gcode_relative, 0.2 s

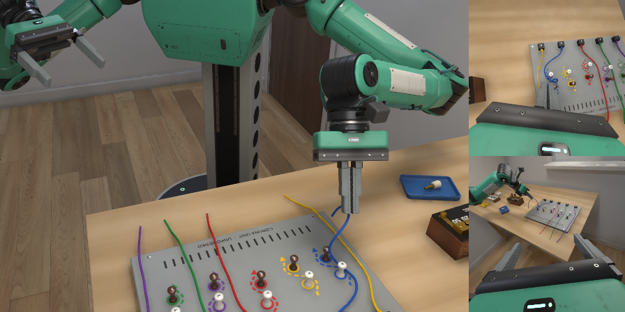R 564 -60 1055, 24 84 -48, 97 -25 4, 110. L 601 468 903, 51 19 -84, 35 -94 0, 3. Camera 1175 477 1350, -79 -29 -54, -34 94 0

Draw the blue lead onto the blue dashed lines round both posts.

T2 G91 G1 X17.4 Y-22.9 Z-1.8 A0.0 B-0.2 C1.3 S0.3
